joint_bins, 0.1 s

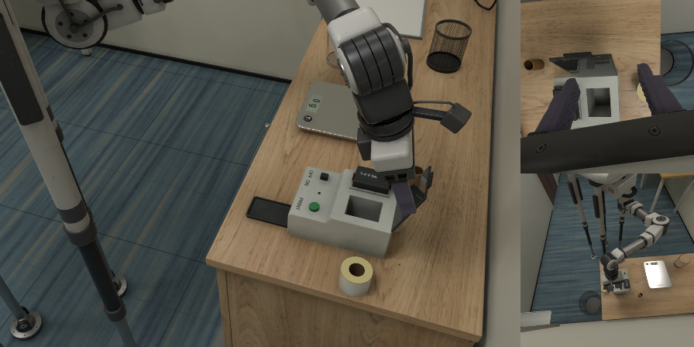R joints 17 105 89 88 96 86 -70, 567 -532 982, 32 -18 -93, -59 -80 -4, 65. Torso joints 597. Camera 154 -892 1534, 31 62 -72, 89 -45 0

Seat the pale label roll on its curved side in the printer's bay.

130 129 133 139 139 127 107 155 128
